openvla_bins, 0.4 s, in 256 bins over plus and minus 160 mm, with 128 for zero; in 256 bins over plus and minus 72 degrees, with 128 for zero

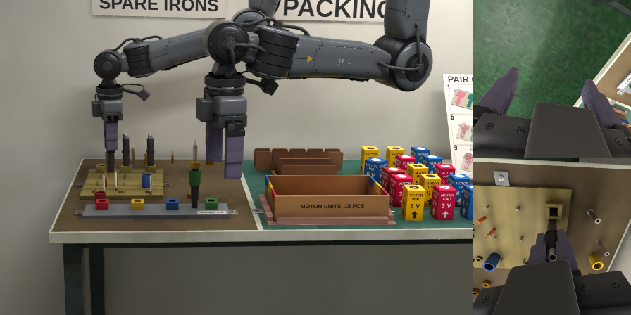R -325 -34 1732, -3 96 27, -32 -27 91, 17. L -23 10 1159, -3 96 27, -33 -26 91, 94. Base. Camera 528, 3 -96 -27

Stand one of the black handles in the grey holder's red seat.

124 105 102 128 129 128 37 128 128 128 128 128 128 255 128 128 128
